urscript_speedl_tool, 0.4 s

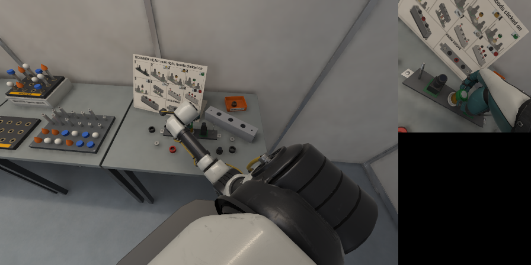R -50 641 537, 1 100 0, 10 0 100, 26, tips 15 25 124, 23 65 126, 6 65 125, -10 42 56, -22 42 51. Base. Head -41 53. Camera 1539, 0 80 60, 100 0 0

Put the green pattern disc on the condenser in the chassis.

speedl(in_tool([-0.004, -0.001, 0.001, 0.00, 0.00, 0.00]), a=5)
rq_move(226)
set_thumb([0.000, 0.000, 0.000])
set_index([0.000, 0.000, 0.000])
set_middle([0.000, 0.000, 0.000])
set_ring([0.000, 0.000, 0.000])
set_little([0.000, 0.000, 0.000])
set_base([0.000, 0.000, 0.000])
set_head([0.00, 0.00])
